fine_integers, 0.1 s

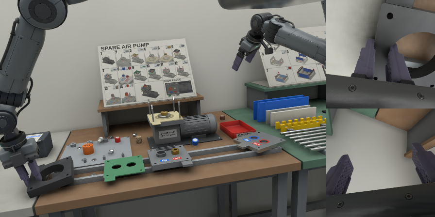R 416 -288 1135, 60 -8 -79, -17 96 -23, 94. L 375 628 889, 6 -19 -98, -21 -96 17, 22. Base. Camera -491 621 1268, 85 -46 -24, -49 -87 -9
41634,-28779,113497,-3154,24819,-2186,9400,37530,62753,88935,29398,-3017,1159,2158,0,0,0

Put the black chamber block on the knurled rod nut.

41636,-28786,113500,-3154,24819,-2187,9400,37513,62783,89538,29542,-2972,1142,79,7,11,0
